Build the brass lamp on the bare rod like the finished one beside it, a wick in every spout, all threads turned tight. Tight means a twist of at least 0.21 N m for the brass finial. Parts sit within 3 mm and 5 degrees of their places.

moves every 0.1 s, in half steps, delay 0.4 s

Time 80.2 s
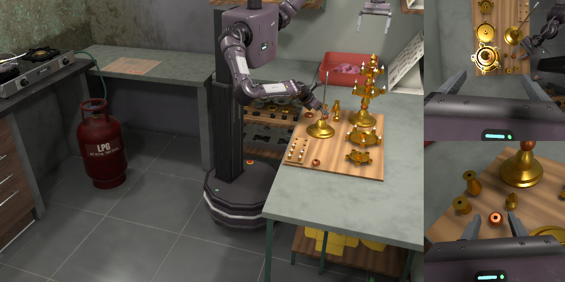C531 R636736706571567521528500404053e529676640 L681638710483593468411500546110e639583790

R509530502
R510534503
R509528502500500500460
R503518503500500500460
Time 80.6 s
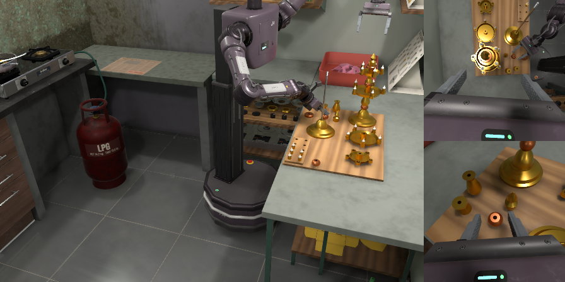C531 R636736706572567521528500404053e529676640 L681638710483593468411500546110e639583790

R502508501500500500460
hold
R499500502
R499498502500500500462
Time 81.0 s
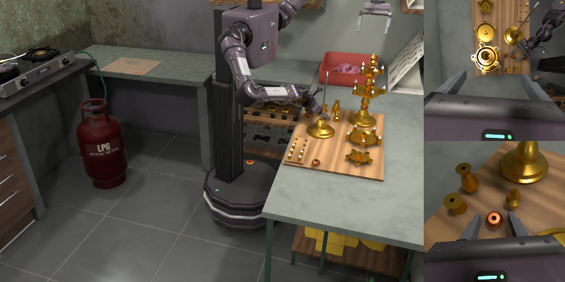C531 R639743706571567521528500404053e531679642 L681638710483593468411500546110e639583790

hold
hold
hold
R497476500
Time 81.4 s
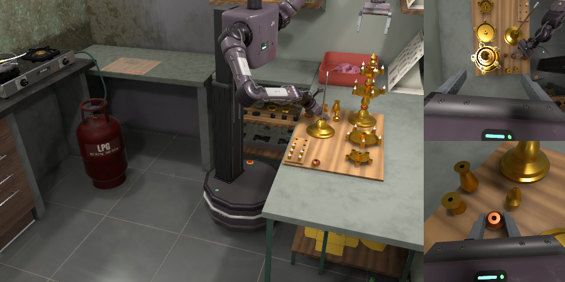C531 R639744706571567521528500404035e532679643 L681638710483593468411500546110e639583790

R495450496
R492422491
R485402487
R481390482
R478392477
R476392475
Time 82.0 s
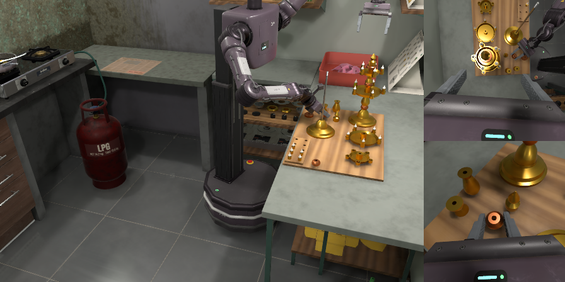C531 R639739706571567521528500404035e531677641 L681638710483593468411500546110e639583790

R475390474
R473390473
R473392473e492438478
R473392473500500500500e491434480
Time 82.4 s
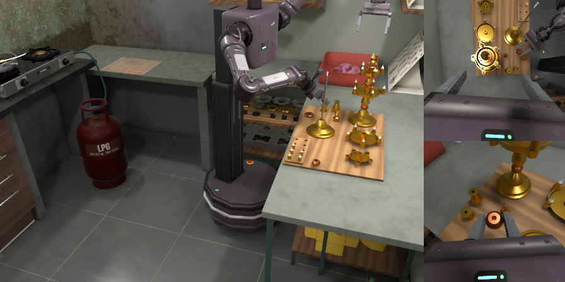C531 R635717702571567521528500404035e528669636 L681638710483593468411500546110e639583790

R473392473
R475394474
R478396477
R481416482
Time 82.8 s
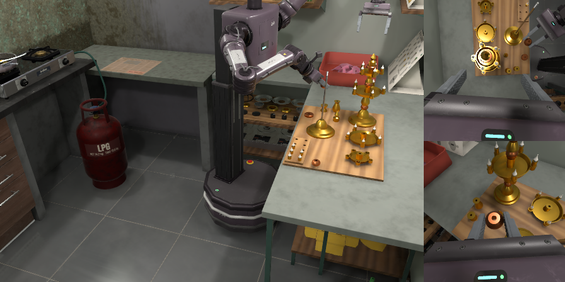C531 R630693696571567521528500404035e526656631 L681638710483593468411500546110e639583790

R486440489
R492466494
hold
hold
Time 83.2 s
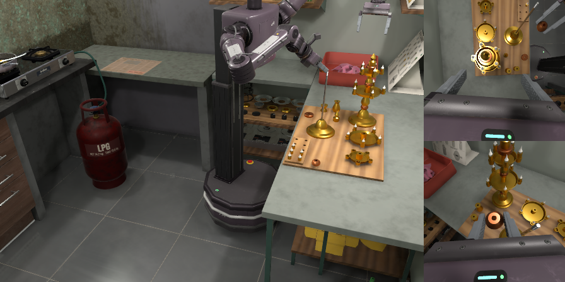C531 R625670690571567521528500404035e523644628 L681638710483593469411500546110e639583790

hold
hold
hold
R497498503
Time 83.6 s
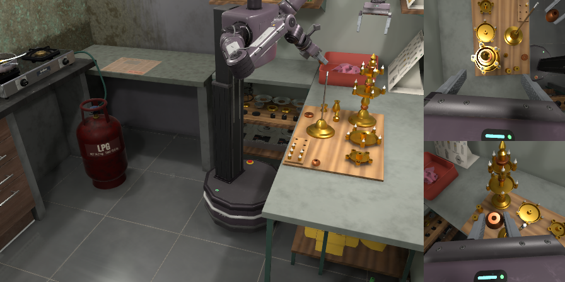C531 R623662688571567521528500404035e522640627 L681638710483593469411500546110e639583790

hold
R497498503
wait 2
R501498483
R503496461
R506494443
R507494435
R505502447
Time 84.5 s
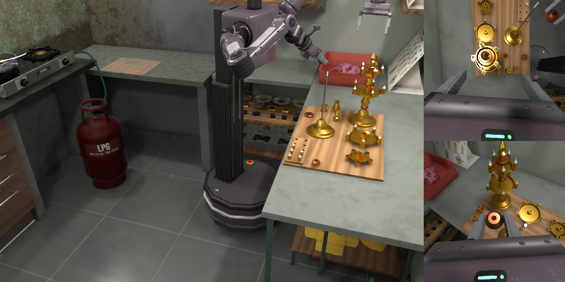C531 R623662689571567521528500404035e523640627 L681638710483593469411500546110e639583790

R501510467
R500514487
R498516499
R499518502
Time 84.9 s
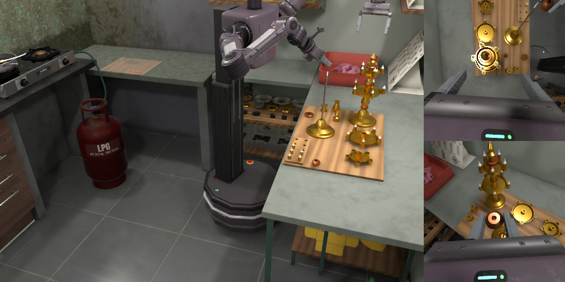C531 R625662677571567521528500404035e516641627 L681638710483593468411500546110e639583790

R499518502
R499510502
hold
hold
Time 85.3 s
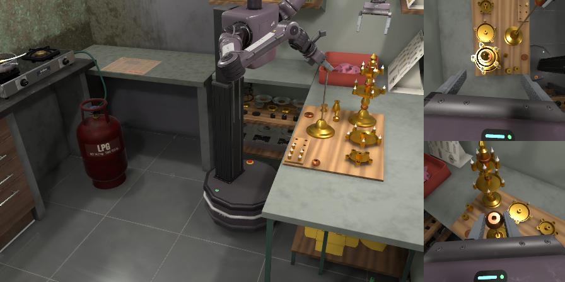C531 R625665672571567521528500404035e513642627 L681638710483593469411500546110e639583790

R497516503
R497538503
R499562502
R497580500
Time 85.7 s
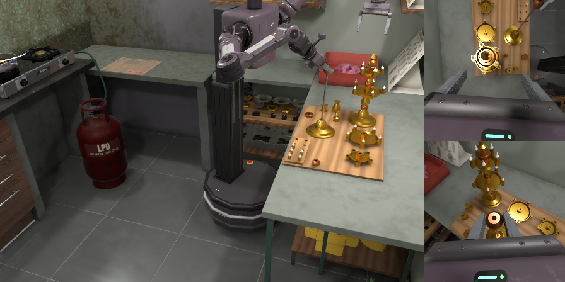C531 R625668672571567521528500404035e512643627 L681638710483593469411500546110e639583790

R496592502
R497596503
R499596502e488528508
R499596502
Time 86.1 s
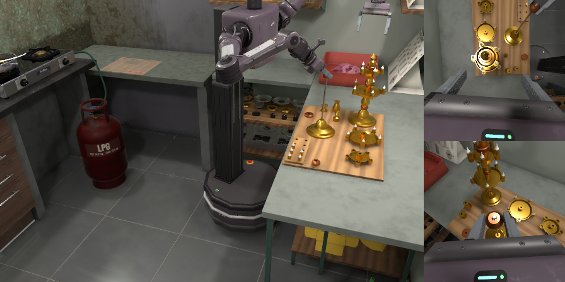C531 R625676673571567521528500404035e510646628 L681638710483593468411500546110e639583790

R499596502
R497594503
R496584502
R497572500
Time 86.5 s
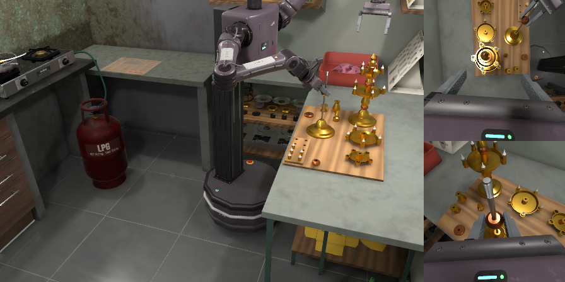C531 R625697672571567521528500404035e506653630 L681638710483593469411500546110e639583790

R499550502
R497532503500500500514
R499516502
R499508502
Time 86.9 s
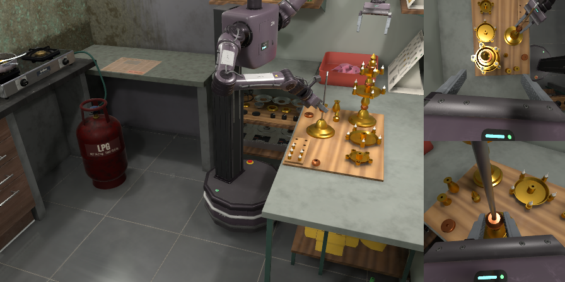C531 R625718673571567521528500404035e505661632 L681638710483593469411500546110e639583790

hold
hold
hold
hold
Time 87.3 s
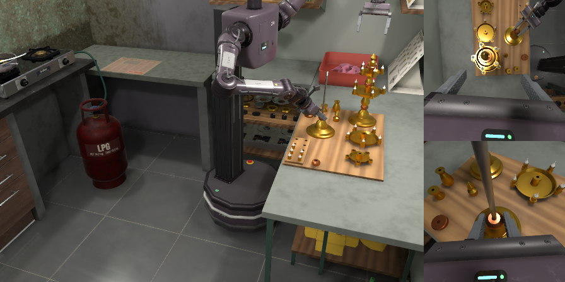C531 R625727672571567521528500404035e505664633 L681638710483593469411500546110e639583790

hold
R484484497
R468472495500500500503
R460466498
R460468508500502500508
R466476532499504502500
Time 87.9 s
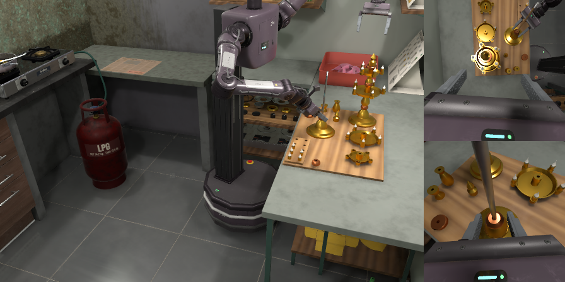C531 R625727673571567521528500404049e505664633 L681638710483593469411500546110e639583790

R478488557499506504509
R499500580499506504500
R519508593499504504500
R536512595499502504500e592554508
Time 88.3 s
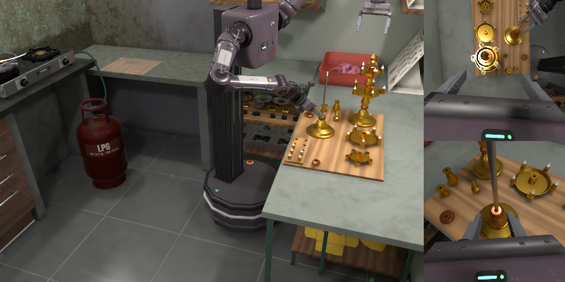C531 R618720672571567520528500404049e498658633 L680638710483593469411500546110e639583790

R548514589499500504500
R559516582499498504500
R566516578499498504500
R569514573497496503500
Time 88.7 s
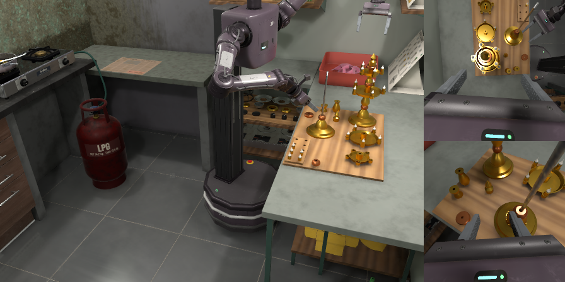C531 R617720688570569517524500403058e504664634 L680638710483593469411500546110e639583790

R573514568497496503500
R576514562500496503500
R573512555500496503500
R558510543
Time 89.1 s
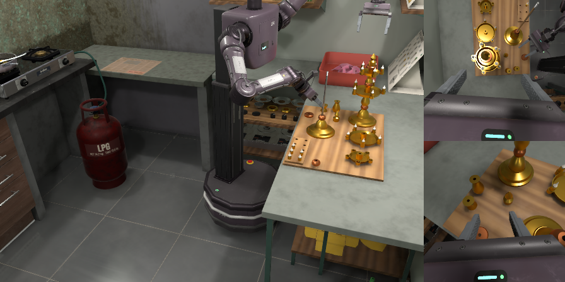C531 R630724706568572517524500403058e528675639 L681638710483593469411500546110e639583790

R540504530499498502500
R517500514
R503498503
hold
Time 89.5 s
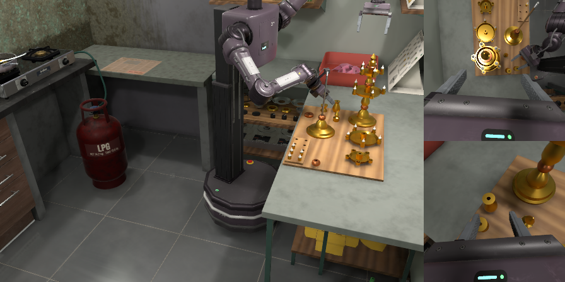C531 R647727720565574519527500404058e548680650 L681638711483593468411500546110e639583790

hold
hold
hold
hold
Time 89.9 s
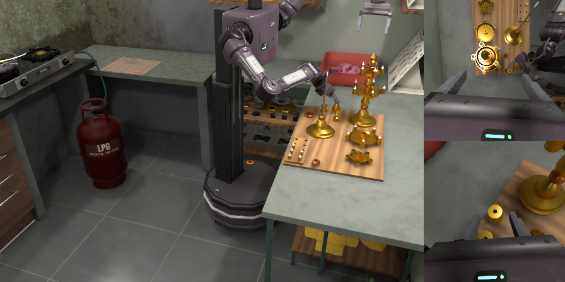C531 R653728724564574519528500404058e554680655 L681638711483593468411500546110e639583790

R497498497
hold
hold
hold
R504514501
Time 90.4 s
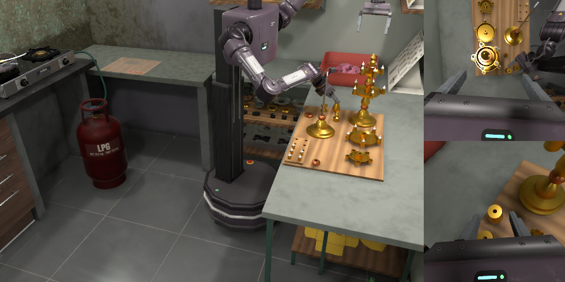C531 R653728724564574519528500404058e554680655 L681638711483593468411500546110e639583790

R510532503
R515548504
R518556507
R515548504
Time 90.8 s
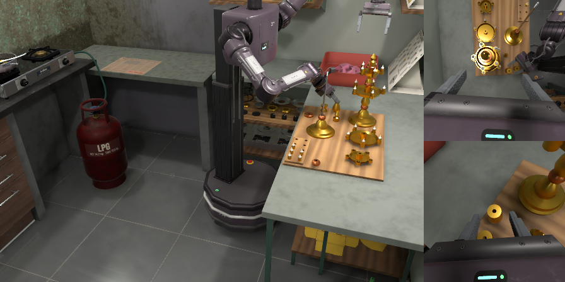C531 R653728724564574519528500404058e554680655 L681638711483593468411500546110e639583790

R510534503501500498460
R504518501501500498460
R500508500500500500460
hold
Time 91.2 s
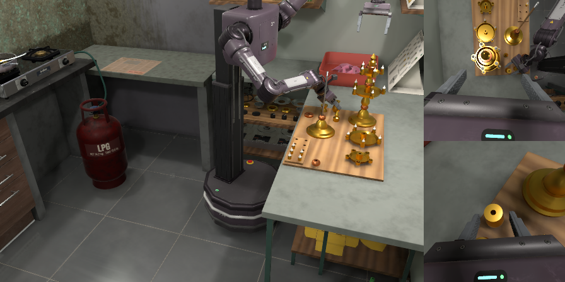C531 R657740725564575519528500404058e556682657 L681638711483593468411500546110e639583790

R497500500500500500460
R497498500500500500490
R497498500500500500490
R497498500500500500490
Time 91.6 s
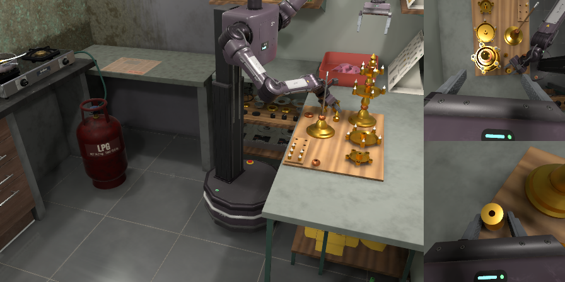C531 R659744725564574519528500404043e557683659 L681638710483593468411500546110e639583790

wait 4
R496476499
R493450496
R487422487
R475404477
R467396468
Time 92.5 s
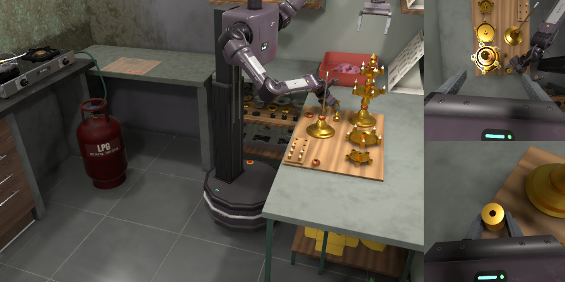C531 R658743725564575519528500404041e557683659 L681638711483593468411500546110e639583790

R462398461
R458400457e481478469
R456402456
R454404455
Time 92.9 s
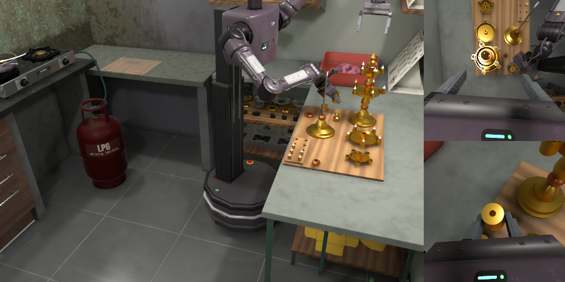C531 R655726722564574519528500404041e555679655 L681638711483593468411500546110e639583790

R452406455
R450406451e480428449
R450408451e470398436
R448408450e459390443
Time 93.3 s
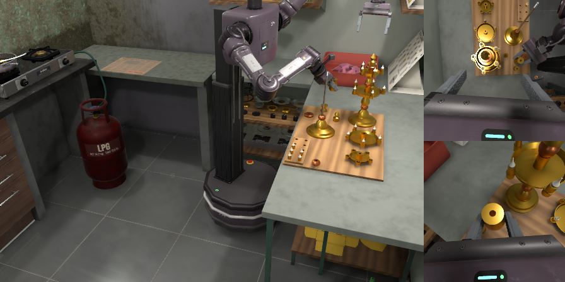C531 R646705713564574519528500404041e551674648 L681638710483593468411500546110e639583790

R448408450500500500500e444390451
R450408451e432392460
R452414455e429404473
R461428465e439436483
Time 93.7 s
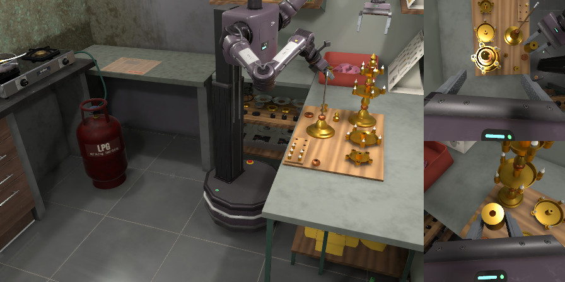C531 R635685702564574519528500404041e547658637 L681638710483593468411500546110e639583790

R474448476
R485474487
hold
hold
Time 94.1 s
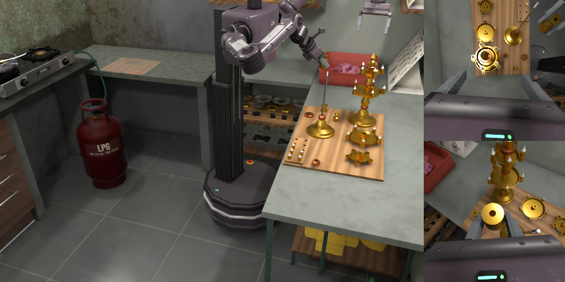C531 R625667692564574519528500404041e533636629 L681638710483593468411500546110e639583790

R499496502
R498496499
R501496483
R503496461
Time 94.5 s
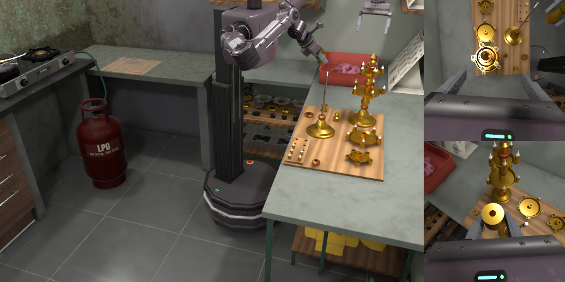C531 R622662689564574519528500404041e528631628 L681638710483593469411500546110e639583790

R506494440
R507492428
R507500441
R504510464
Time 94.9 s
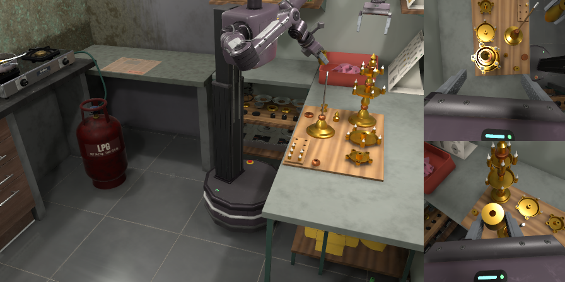C531 R623662687564574519528500404041e527632628 L681638711483593468411500546110e639583790

R500514484
R498516499
R497518503
R497516503
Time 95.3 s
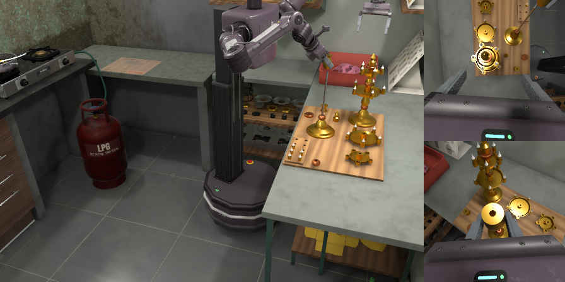C531 R625662673564574519529500404041e520634627 L681638710483593469411500546110e639583790

R497508500
R497502500
hold
hold
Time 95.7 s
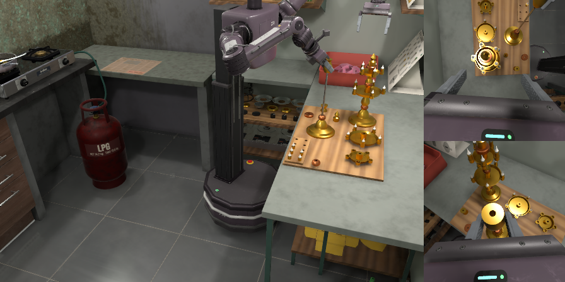C531 R625666672564574519528500404041e518636627 L681638710483593468411500546110e639583790

hold
hold
R497496503
R499496504
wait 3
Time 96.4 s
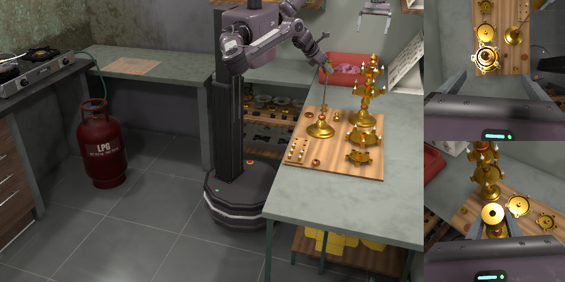C531 R625668672564574519528500404041e517636627 L681638710483593469411500546110e639583790

R496518502
R496542502
R499568502
R499588502
R497600503
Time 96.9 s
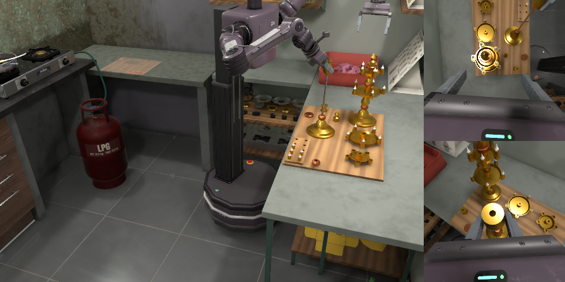C531 R625667672564574519528500404041e518636627 L681638710483593469411500546110e639583790

R496602502e483538504
R496602502e488534505
R497602500e494536508
R499594502e496536507
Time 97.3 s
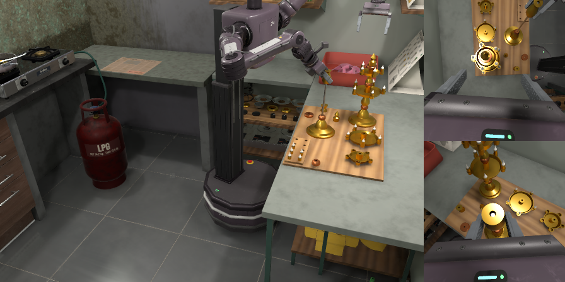C531 R625682672564574519528500404041e515642627 L681638710483593469411500546110e639583790

R497582503
R497558503
R499536502500500500513
R499518502
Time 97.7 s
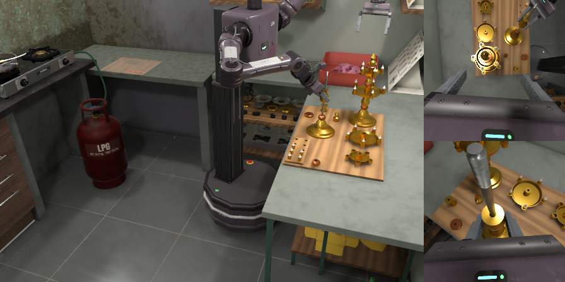C531 R625705672564574519528500404041e512651629 L681638710483593469411500546110e639583790

R497506500
hold
R497498503
hold
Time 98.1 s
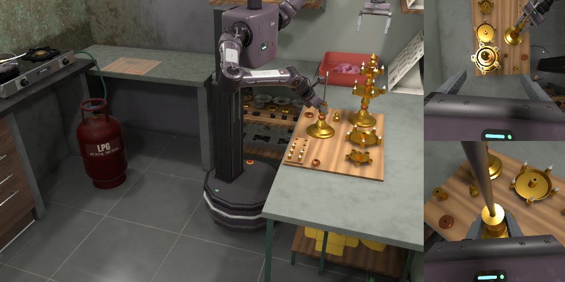C531 R625719673564574519528500404041e512656630 L681638710483593469411500546110e639583790

R499500502
hold
hold
hold
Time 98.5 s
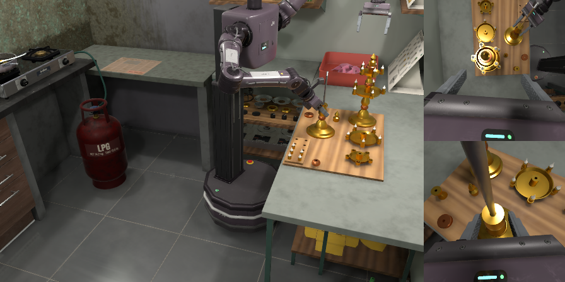C531 R625720673564574519528500404054e512656630 L681638710483593468411500546110e639583790

R484482497
R469466493500500500497
R460454485
R458448478
R473454467500500500500
R495468452500500500491
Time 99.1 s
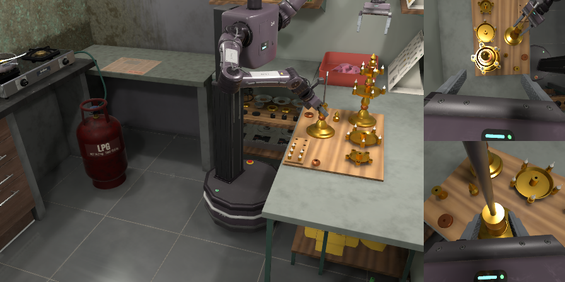C531 R624719672564574519528500404054e510656630 L681638710483593469411500546110e639583790

R526486441
R551500436
R572514441
R585526451
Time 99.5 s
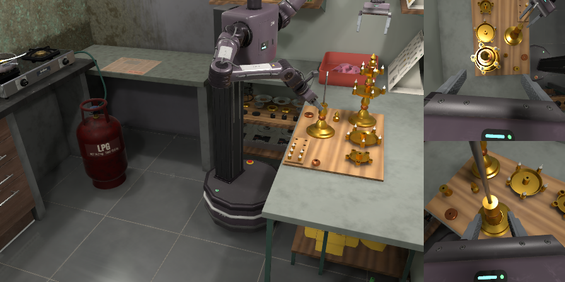C531 R616709667564574519528500404051e501649630 L680638710483593468411500546110e639583790

R589536465e590520501
R590542476e595518508
R591548487
R590552494
